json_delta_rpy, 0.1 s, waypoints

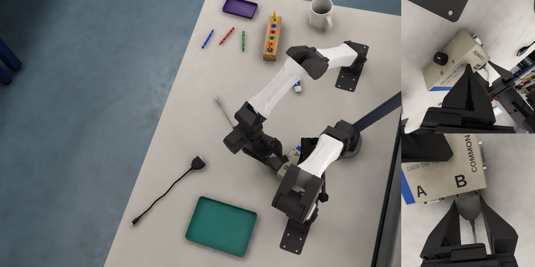R 186 145 29, -32 11 -94, 33 94 0, 39. L 114 159 59, 58 -3 -81, 77 36 53, 0. Camera -32 731 1658, 28 -33 -90, -92 -37 -14

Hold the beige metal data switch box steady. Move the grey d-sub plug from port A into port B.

{"right": {"position": {"x": -1.2, "y": -0.1, "z": -0.1}, "rotation": {"roll": 0.0, "pitch": 0.2, "yaw": -1.8}, "grip": 0.39}, "left": {"position": {"x": 0.1, "y": 0.1, "z": 0.1}, "rotation": {"roll": 0.0, "pitch": 0.0, "yaw": 0.1}}}
